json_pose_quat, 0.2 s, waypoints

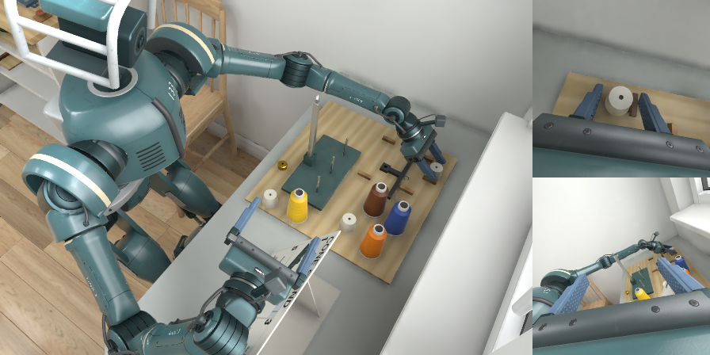R 477 -153 1135, 5 100 -7, 94 -7 -34, 110. L 734 368 800, 74 -14 -66, -19 -98 0, 57. Base. Camera 600 -490 1770, -24 53 -81, 91 41 -1
{"right": {"position": [0.477, -0.153, 1.135], "rotation": [0.548, -0.608, -0.406, -0.406], "gripper": 0.110}, "left": {"position": [0.734, 0.368, 0.800], "rotation": [0.040, 0.907, -0.087, 0.410], "gripper": 0.057}, "base": [0.000, 0.000, 0.000]}

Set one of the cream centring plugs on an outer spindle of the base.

{"right": {"position": [0.477, -0.153, 1.134]}, "left": {"gripper": 0.053}}
